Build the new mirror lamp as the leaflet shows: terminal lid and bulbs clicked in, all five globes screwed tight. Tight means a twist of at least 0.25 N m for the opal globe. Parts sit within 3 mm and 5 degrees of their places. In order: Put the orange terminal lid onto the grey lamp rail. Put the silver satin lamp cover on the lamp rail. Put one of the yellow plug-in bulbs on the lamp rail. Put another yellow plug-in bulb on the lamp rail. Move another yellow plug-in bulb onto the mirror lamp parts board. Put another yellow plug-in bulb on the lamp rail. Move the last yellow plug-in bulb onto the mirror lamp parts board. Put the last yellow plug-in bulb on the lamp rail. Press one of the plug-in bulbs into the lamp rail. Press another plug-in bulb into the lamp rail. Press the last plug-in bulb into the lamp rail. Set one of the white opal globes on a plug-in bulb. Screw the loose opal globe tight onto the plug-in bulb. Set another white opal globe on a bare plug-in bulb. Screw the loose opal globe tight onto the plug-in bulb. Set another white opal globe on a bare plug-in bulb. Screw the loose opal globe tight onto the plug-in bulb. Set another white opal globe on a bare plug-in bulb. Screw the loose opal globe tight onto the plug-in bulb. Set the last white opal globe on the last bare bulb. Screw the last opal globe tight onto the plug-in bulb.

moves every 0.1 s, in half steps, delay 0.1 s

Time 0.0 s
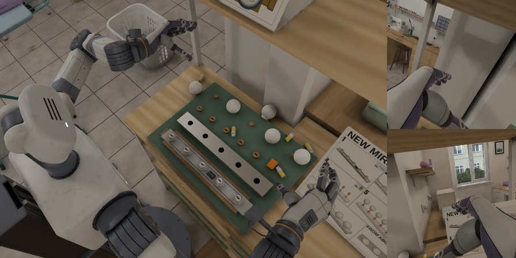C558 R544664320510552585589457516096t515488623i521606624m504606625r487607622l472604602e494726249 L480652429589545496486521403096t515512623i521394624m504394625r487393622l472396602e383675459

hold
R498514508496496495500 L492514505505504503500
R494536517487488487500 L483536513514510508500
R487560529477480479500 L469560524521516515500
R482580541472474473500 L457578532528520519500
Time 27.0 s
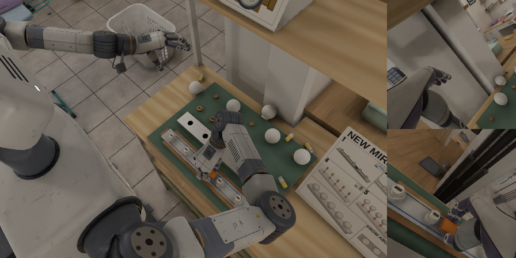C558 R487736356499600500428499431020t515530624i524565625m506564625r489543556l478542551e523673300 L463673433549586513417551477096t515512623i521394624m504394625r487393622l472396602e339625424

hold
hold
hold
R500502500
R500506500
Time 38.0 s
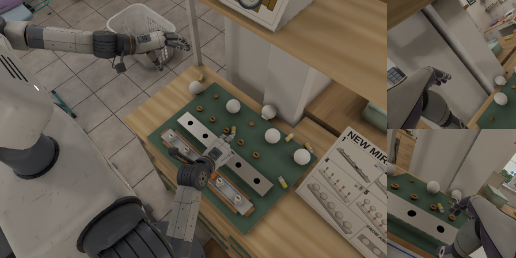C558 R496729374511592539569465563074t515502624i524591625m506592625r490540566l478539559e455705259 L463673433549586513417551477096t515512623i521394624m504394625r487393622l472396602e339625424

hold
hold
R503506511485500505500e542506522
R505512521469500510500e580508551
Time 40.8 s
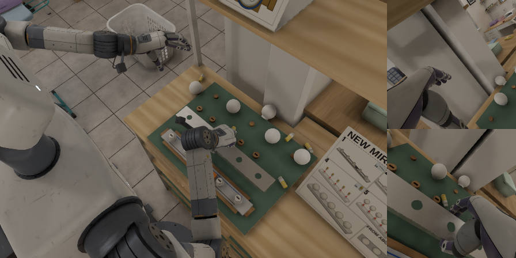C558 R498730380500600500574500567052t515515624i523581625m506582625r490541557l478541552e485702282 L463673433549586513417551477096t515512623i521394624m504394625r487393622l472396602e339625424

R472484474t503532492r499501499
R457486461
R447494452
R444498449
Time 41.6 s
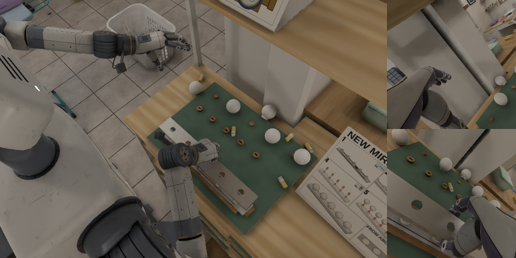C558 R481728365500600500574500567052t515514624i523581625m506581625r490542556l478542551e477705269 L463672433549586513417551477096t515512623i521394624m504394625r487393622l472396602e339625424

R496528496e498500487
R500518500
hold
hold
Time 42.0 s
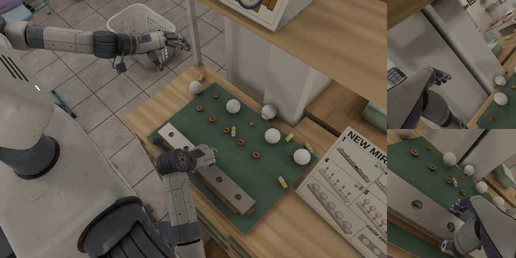C558 R480733364500600500574500567052t515514624i523581625m506581625r490542556l478542551e476705267 L463673433549586513417551477096t515512623i521394624m504394625r487393622l472396602e339625424

hold
R500500500
R500504500
R500508500
R500510500
R500510500
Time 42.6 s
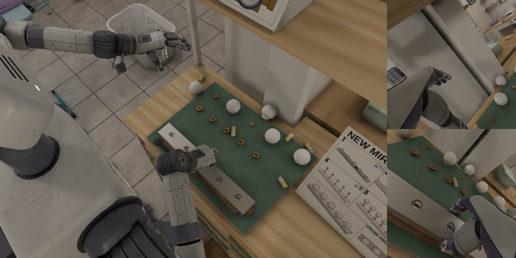C558 R480734364500600500574500567052t515514624i523581625m506581625r490542556l478542551e476705267 L463673433549586513417551477096t515512623i521394624m504394625r487393622l472396602e339625424

R499508499
R500508500
R500508500
R500508500
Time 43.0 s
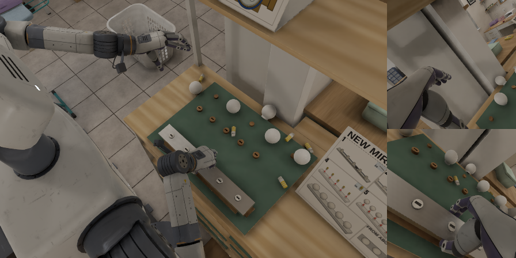C558 R480736364500600500574500567052t515514624i523581625m506581625r490542556l478542551e476705266 L463673433549586513417551477096t515512623i521394624m504394625r487393622l472396602e339625424

R500508500
R500508500
hold
hold
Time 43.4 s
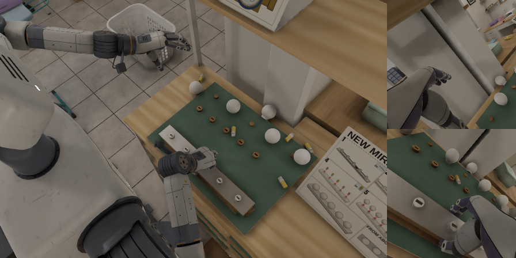C558 R480738364500600500574500567052t515514624i523581625m506581625r490542556l478542551e476705266 L463673433549586513417551477096t515512623i521394624m504394625r487393622l472396602e339625424

R500500500
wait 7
Rt501523496i499488499m500489498
Rt500507500i500496500m500497500
R500502500t500499500i500501500m500501500
Rt500497500i500503500m500503500
Rt500494500i500505500m500505500r500500501
Rt500486499i500513500m500513500r500499504l500500503
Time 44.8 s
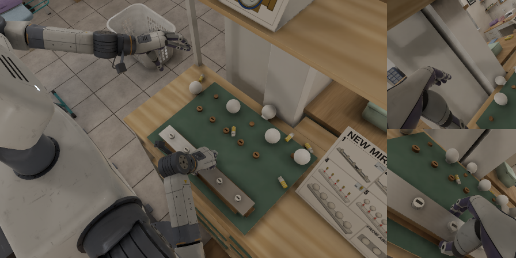C558 R480738364500600500574500567056t515512624i523583625m506583625r490542556l478542551e476705266 L463673433549586513417551477096t515512623i521394624m504394625r487393622l472396602e339625424

Rt500489500i500508500m500509500l501498505
Rt500495500i500503500m500503500r501497504l501497504
Rr500499505l501498504
Rr500499505l501499503
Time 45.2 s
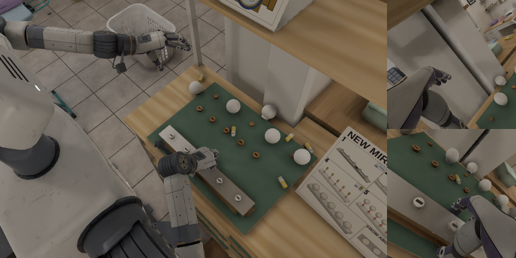C558 R480738364500600500574500567077t515501624i523592626m506593625r490540561l479540556e476705266 L463673433549586513417551477096t515512623i521394624m504394625r487393622l472396602e339625424

Rr500501503l500500502
R500498500r500500502l500500502
R500492500
R500480500
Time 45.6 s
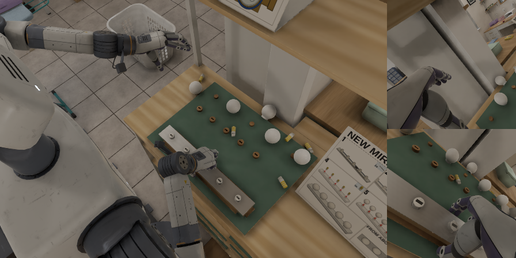C558 R480738364500600500574500567075t515502624i523592626m506591625r490540565l479539559e476705266 L463673433549586513417551477096t515512623i521394624m504394625r487393622l472396602e339625424

R500468500
R500462500
R500462500
R500476500
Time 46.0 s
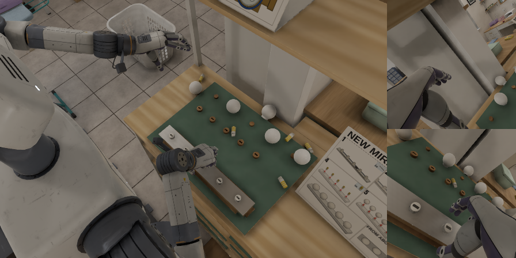C558 R480731364500600500574500567075t515502624i523592626m506591625r490540566l479539559e476705267 L463673433549586513417551477096t515512623i521394624m504394625r487393622l472396602e339625424

hold
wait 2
Ri500501500m500498500
Rt501497500i498505500m499484495
Rt501491500i495510500m499462479
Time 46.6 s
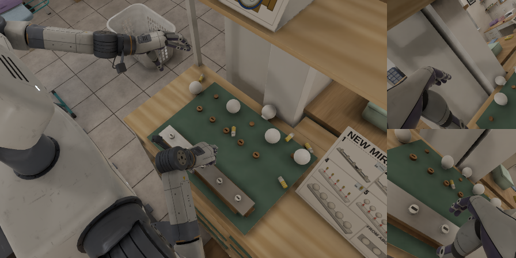C558 R480729364500600500574500567074t515502624i523592626m506590625r490540566l479539559e475705268 L463673433549586513417551477096t515512623i521394624m504394625r487393622l472396602e339625424

Rt500488499i493512498m500458461
Rt500490499i494508498m501470459
hold
Rt500497499
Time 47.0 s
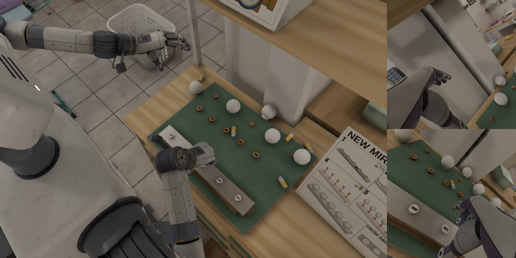C558 R480729364500600500574500567069t515490624i516603625m506545584r490540566l479539559e475705268 L463673433549586513417551477096t515512623i521394624m504394625r487393622l472396602e339625424

Rm500499494
Rt500499500m500500496
Rt500502501i500499500
R515496495504502504500t500517502i499489502
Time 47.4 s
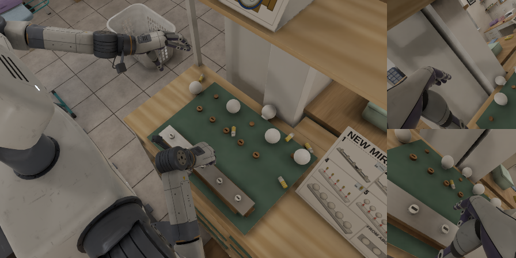C558 R480729364500600500574500567072t515487623i516605624m506543575r490540566l479539559e475705268 L463673433549586513417551477096t515512623i521394624m504394625r487393622l472396602e339625424

R536490487510506507500t500512501
R561484477516512509500t500513500i500485501
R583480468519514512500t500509500i500489500e538486443
R595482464519514512500t500513500i500490500e546480437
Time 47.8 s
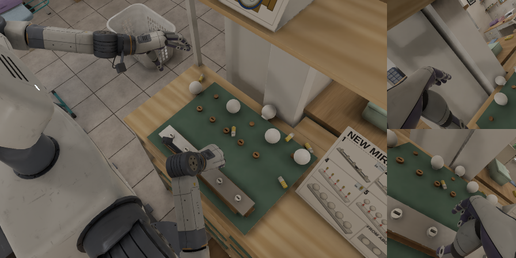C558 R489727361495600508578498563049t515503624i515590626m506543575r490540566l479539559e478704262 L463673433549586513417551477096t515512623i521394624m504394625r487393622l472396602e339625424

R601486462519514512500t500513500i500490500
R601492462518512510500t500511500i500489500
R601496462515512511500t500509500i500490500
R600500464515512511500t500509500i500488500
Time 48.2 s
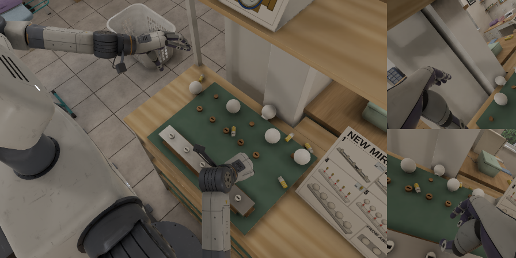C558 R510724353488597522583497555028t515517625i515577626m506543575r490540566l479539559e487699249 L463672433549586513417551477096t515512623i521394624m504394625r487393622l472396602e339625424

R601500462516512509500t500509500i500494500
R603502461516512509500t500503500i500493500e537464450
R601504462516512509500t500503500
R599510463518512510500t500507498i501489497m500501499l500500499
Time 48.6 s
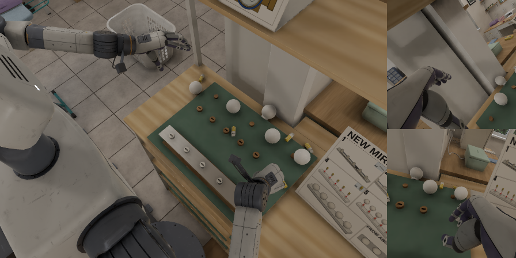C558 R531724346484593534588498548016t515525625i515569626m506543575r490540566l479539559e495692238 L463673433549586513417551477096t515512623i521394624m504394625r487393622l472396602e339625424

R595518464518512510500t500502500i500499500m500501500l501500500
R579520469516512509500
R557514479512510508500l500500501
R533510487507506504500
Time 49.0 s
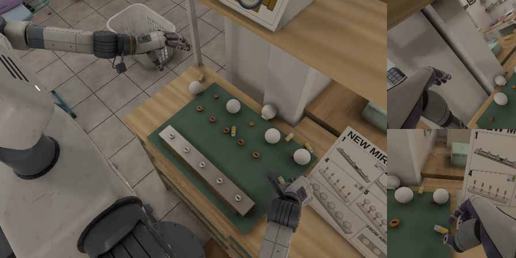C558 R549727339480587546592500540013t515527624i515566626m506544574r490540566l479539559e500687232 L463673433549586513417551477096t515512623i521394624m504394625r487393622l472396602e339625424

hold
R501502499
hold
hold
R499510507
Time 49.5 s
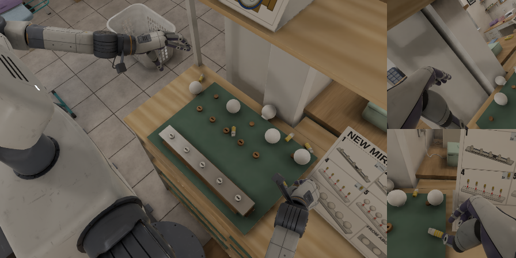C558 R552728338480585548592500538013t515527625i515567626m506544574r490540566l478539560e501686231 L463673433549586513417551477096t515512623i521394624m504394625r487393622l472396602e339625424

R495526517
R494538524
R493540526
R494536522
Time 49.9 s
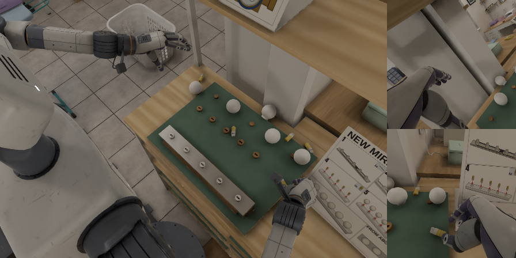C558 R551733341480585548592500539013t515527625i515567626m506544574r490540566l478539560e499688234 L463673433549586513417551477096t515512623i521394624m504394625r487393622l472396602e339625424

R494528516
R494524513
R495522512
R498514509
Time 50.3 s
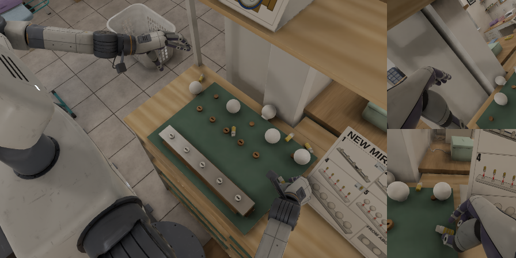C558 R550739345480585548592500539013t515527625i515567626m506544574r490540566l478539560e497692239 L463673433549586513417551477096t515512623i521394624m504394625r487393622l472396602e339625424

R499508504
hold
Rt500507500i500493500
hold
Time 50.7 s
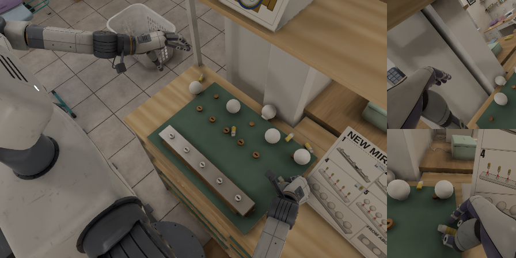C558 R550741346480585548592500539013t515527625i515567626m506544574r490540566l478539560e497692240 L463672433549586513417551477096t515512623i521394624m504394625r487393622l472396602e339625424

Ri501492500
R500504500t500508499i501495499
Rt500507498i501494498l501500499
Rt500511497i501490497m500500497r500501498l501500498
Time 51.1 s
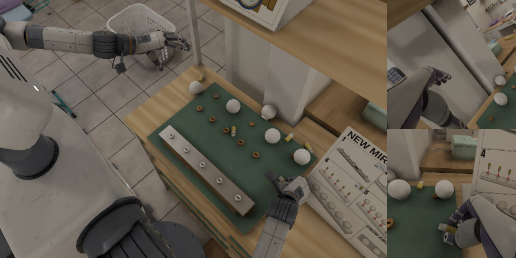C558 R549741346480585548592500539006t516531625i516559626m506544574r490540566l478539560e497692240 L463672433549586513417551477096t515512623i521394624m504394625r487393622l472396602e339625424

Rt500516495i502486495r500500497l501500497
Rm500500497
R503498500m500500497r500500497l501500497
R501484499m500500497r500500497
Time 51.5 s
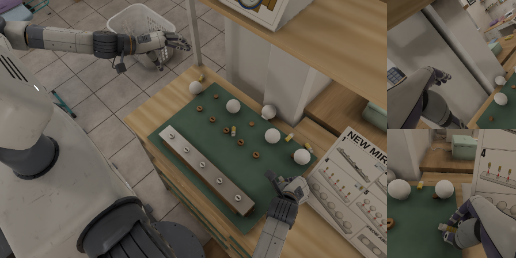C558 R549741346480585548592500539003t516532625i516556625m506544572r490540563l479539557e497692240 L463672433549586513417551477096t515512623i521394624m504394625r487393622l472396602e339625424

R503468500t501513496i502490496m500500497l500500498
R500460500t501509498i501494498m500500497r500500497l500500498
R499462501t501507498i501495498m500500497
R499478499m500500497r500501498l500501499
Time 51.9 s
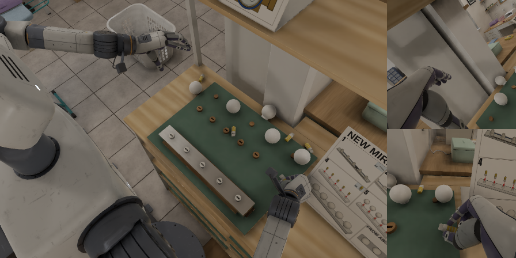C558 R550735346480585548592500538003t515533625i516557625m506544568r490540560l479539555e498692239 L463673433549586513417551477096t515512623i521394624m504394625r487393622l472396602e339625424

Rl500501499
Rr500502500
hold
R497500500499498499500
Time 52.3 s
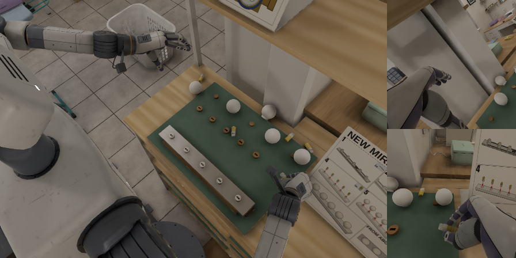C558 R549733346480585548592500538003t515533625i516558625m506544565r490541559l479540553e498691239 L463673433549586513417551477096t515512623i521394624m504394625r487393622l472396602e339625424

R486496498494490486500
R474492496489482474500
R464492492484476467500
R460490491483474463500
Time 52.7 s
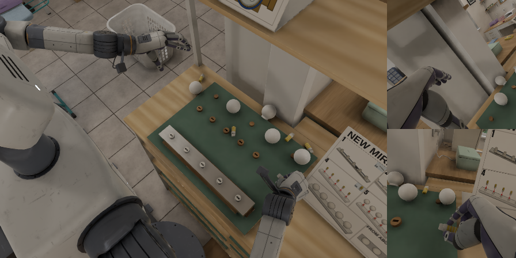C558 R546732345487590542588491547003t515533625i516558625m506544565r490542559l479540553e498691237 L463673433549586513417551477096t515512623i521394624m504394625r487393622l472396602e339625424

R456490489482472460500
R457492491482470460500e493490475
R457492491482470460500e496490475
R458492489482472460500e493492478
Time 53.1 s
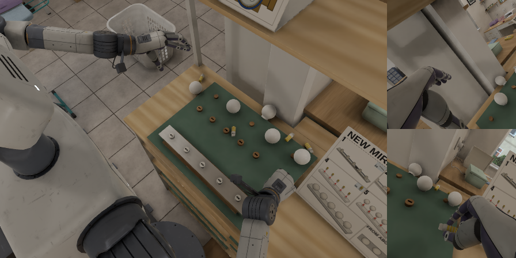C558 R538730342508596528571475566003t515533625i516558625m506544565r490542559l479540553e496689232 L463672433549586513417551477096t515512623i521394624m504394625r487393622l472396602e339625424

R457494488481472458500e489492479
R456492489481472458500e489492479
R456494489482472460500
R457494488482470460500
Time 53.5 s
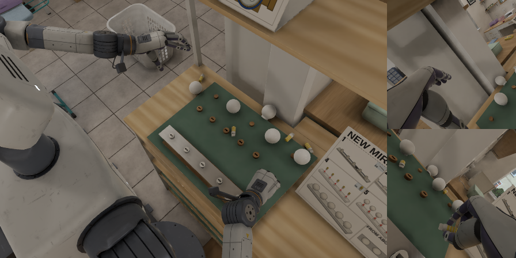C558 R530728340532593519547467582003t515533625i516558625m506544565r490542559l479540553e494687228 L463672433549586513417551477096t515512623i521394624m504394625r487393622l472396602e339625424

R457494488482470460500
R457494488482472460500t502507498m500500501
R458496486482472460500
R458496486482472460500
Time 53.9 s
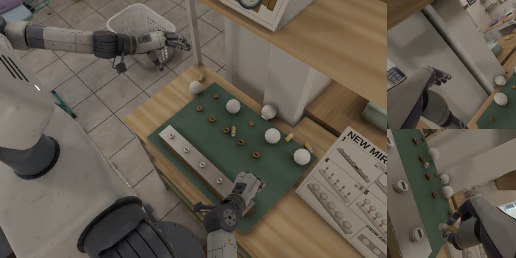C558 R521727337554582517518469593003t516533624i516558625m506544566r490542559l479540553e491686224 L463673433549586513417551477096t515512623i521394624m504394625r487393622l472396602e339625424

R458498486482472460500
R458496486482472460500
R458496486482470460500
R461496486481472461500
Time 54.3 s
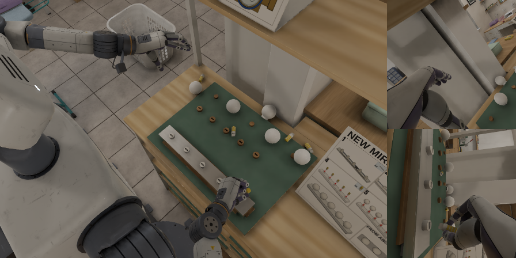C558 R514725335571568519494479597003t516533624i516558625m506544566r490542559l479540553e489684220 L463673433549586513417551477096t515512623i521394624m504394625r487393622l472396602e339625424

R468498487486478468500
R477498490490484475500
R487500496494490486500e507494495
R496500499e510498501
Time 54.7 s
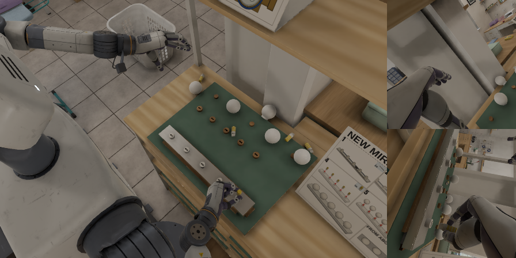C558 R507724332582550526473494596003t516533624i516558625m506544566r490542559l479540553e488682217 L463672433549586513417551477096t515512623i521394624m504394625r487393622l472396602e339625424

hold
hold
R500500500
R500506500
R500510500
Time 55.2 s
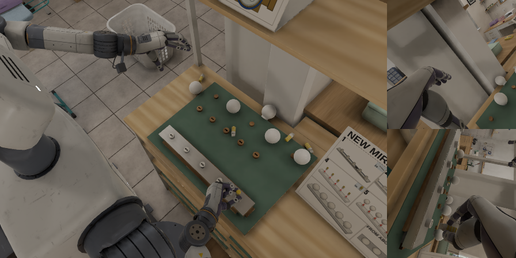C558 R507724332582550527472495596003t516533624i516558625m506544566r490542559l479540553e490681217 L463673433549586513417551477096t515512623i521394624m504394625r487393622l472396602e339625424

R501512501499500501500
R501512501497500500500
R500512500
R500510500
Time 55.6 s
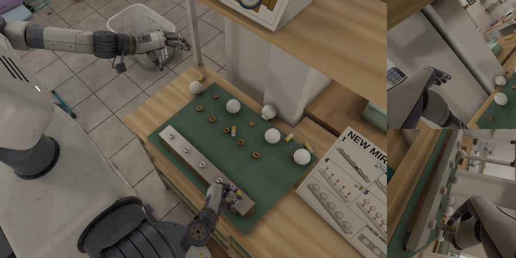C558 R507726332582551526472496596003t516533624i516558625m506544566r490542559l479540553e489682218 L463673433549586513417551477096t515512623i521394624m504394625r487393622l472396602e339625424

R500508500
R500506500
R500506500
R500506500
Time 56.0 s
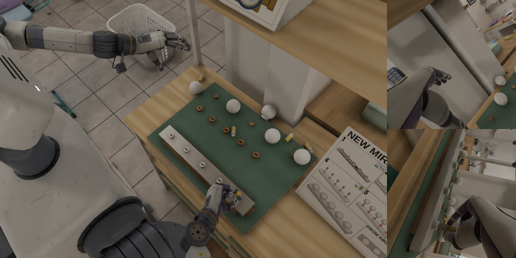C558 R507728332582550526472496596003t516533624i516558625m506544566r490542559l479540553e489683218 L463673433549586513417551477096t515512623i521394624m504394625r487393622l472396602e339625424

hold
R500504500
R500504500
R500506500
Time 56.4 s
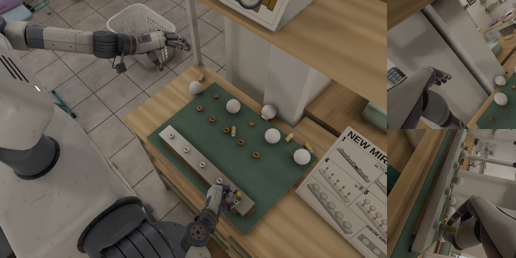C558 R507729332582550526472496596003t516533624i516558625m506544566r490542559l479540553e488683218 L463672433549586513417551477096t515512623i521394624m504394625r487393622l472396602e339625424

R500506500
R500508500
hold
hold
